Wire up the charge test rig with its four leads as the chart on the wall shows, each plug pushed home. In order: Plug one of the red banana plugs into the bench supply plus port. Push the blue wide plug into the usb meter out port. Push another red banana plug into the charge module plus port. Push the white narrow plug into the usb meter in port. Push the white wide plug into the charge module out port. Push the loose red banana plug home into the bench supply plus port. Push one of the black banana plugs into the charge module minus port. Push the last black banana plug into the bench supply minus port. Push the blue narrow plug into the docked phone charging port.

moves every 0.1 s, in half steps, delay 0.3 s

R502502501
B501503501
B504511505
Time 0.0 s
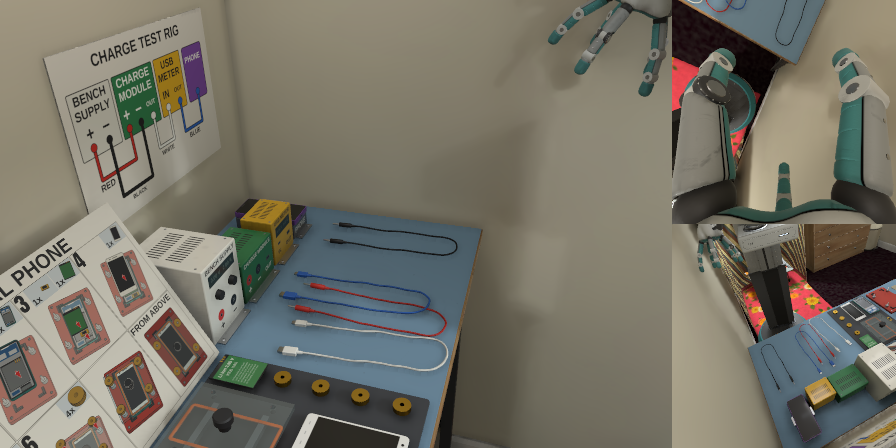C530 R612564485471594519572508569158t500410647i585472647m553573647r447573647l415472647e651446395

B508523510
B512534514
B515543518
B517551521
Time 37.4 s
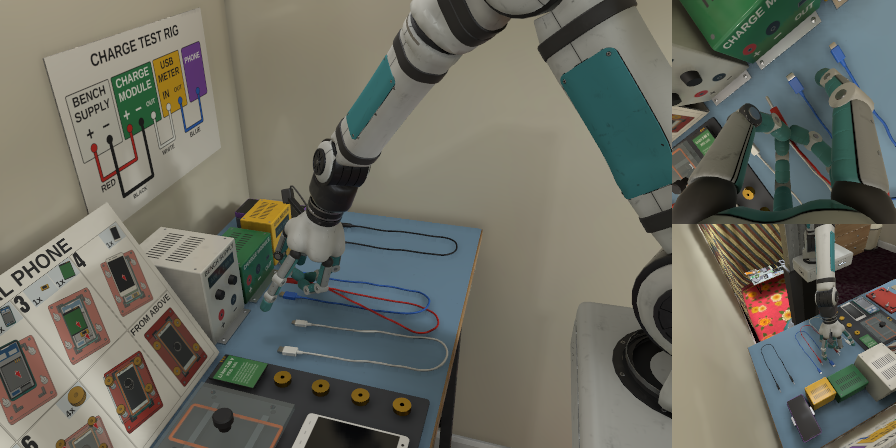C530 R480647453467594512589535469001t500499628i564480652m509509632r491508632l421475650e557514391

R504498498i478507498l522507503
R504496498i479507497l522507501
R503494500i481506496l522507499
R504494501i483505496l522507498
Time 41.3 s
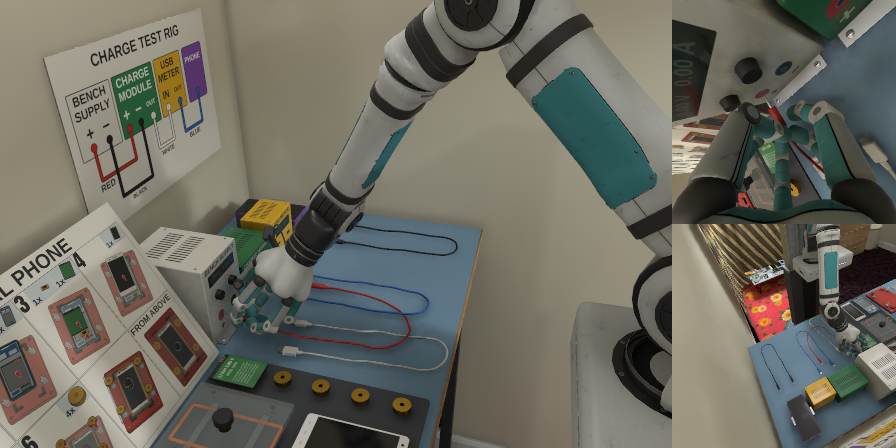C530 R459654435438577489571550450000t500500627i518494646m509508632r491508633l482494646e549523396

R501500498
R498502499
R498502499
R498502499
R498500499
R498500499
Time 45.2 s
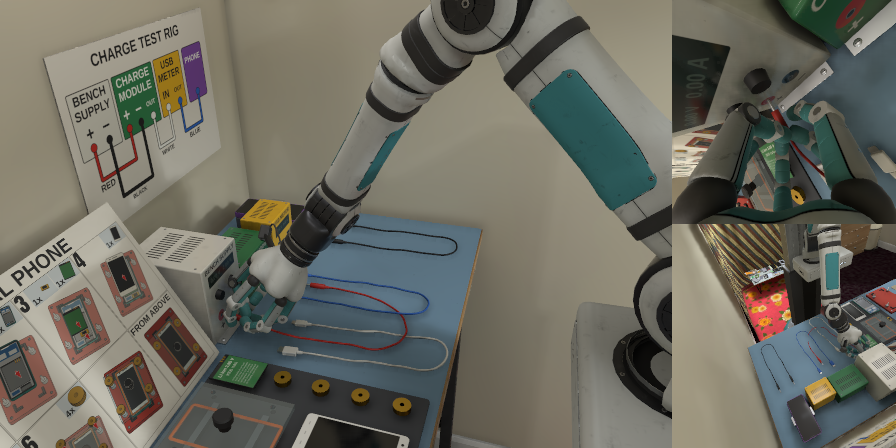C530 R456654436436576490569551449001t500501627i518494646m509509633r491508633l482494646e548523396

hold
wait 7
R497498500501502506500
R494498501503504510500
R490498503503504512500
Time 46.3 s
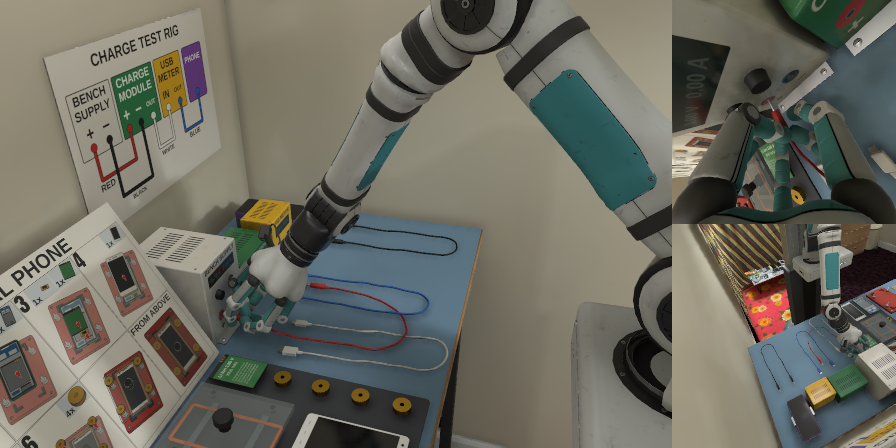C530 R456654436436576490569551449001t500501627i518494646m509509633r491508633l482494646e548523396

R489498504505506514500
R487496508504506511500
R487494508503504510500
R492498504
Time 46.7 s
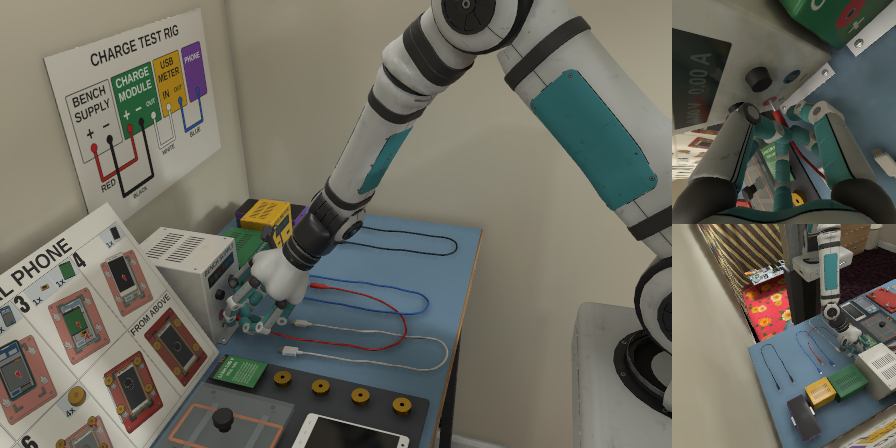C530 R456654436432573493565555448003t500502627i518494646m509510633r491509633l482494646e548524396

hold
Rr508496494
Rr508495494
hold
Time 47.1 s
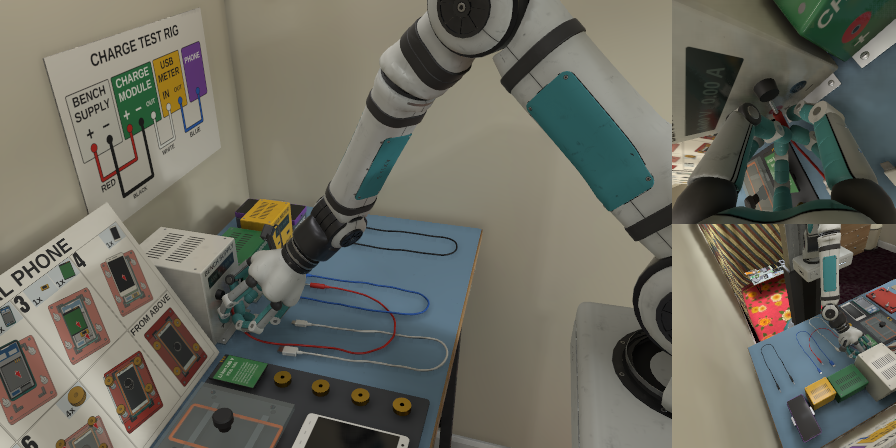C530 R453653437427569496560560447002t500501627i518494646m509509633r490507632l482494646e547524397

hold
R500504497
R496504499
R496502499
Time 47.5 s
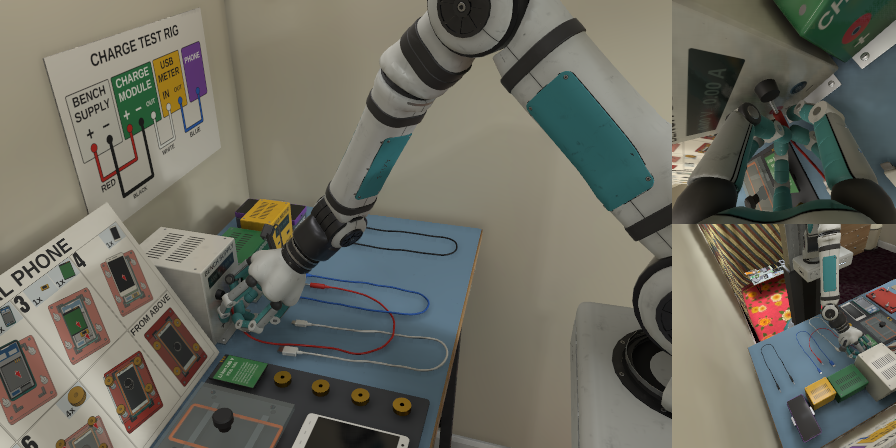C530 R453653437427569496560561448001t500501627i518494646m509509633r490507632l482494646e547524397

R497502500
hold
hold
hold
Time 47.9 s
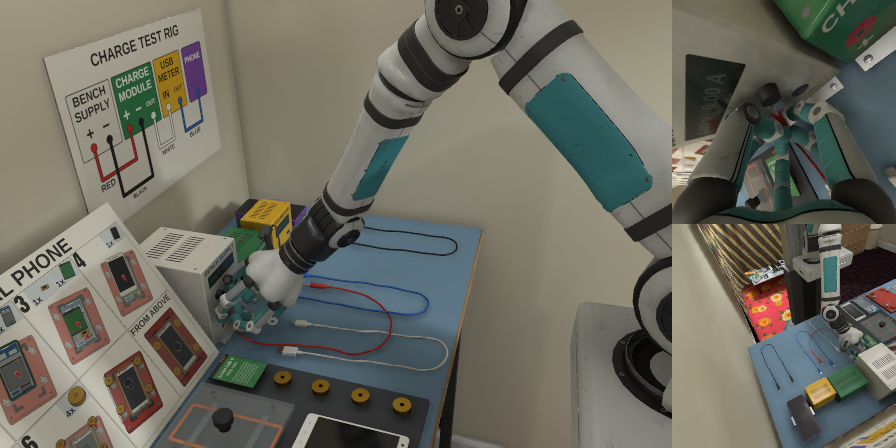C530 R452653437427569496560561447000t500501627i518494646m508508632r491508632l482494646e546525397

R504502498500500500500
hold
hold
hold
